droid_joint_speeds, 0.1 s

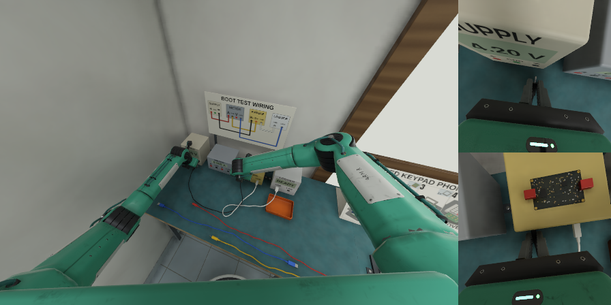R joints 78 15 -121 78 -125 59 -72, 663 -99 42, 38 -16 -91, -39 -92 0, 11. L joints 40 16 -36 61 35 -64 -3, 765 190 42, 39 -17 -91, -41 -91 0, 11. Torso joints 782. Base. Camera 139 -3 776, 71 -2 -71, -3 -100 0

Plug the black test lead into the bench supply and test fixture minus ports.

[0.00, 0.00, 0.00, 0.00, 0.00, 0.00, 0.00, 1.00, -0.03, 0.02, 0.00, 0.06, -0.01, -0.02, 0.03, 1.00, 0.000, 0.000, 0.000, 0.00]
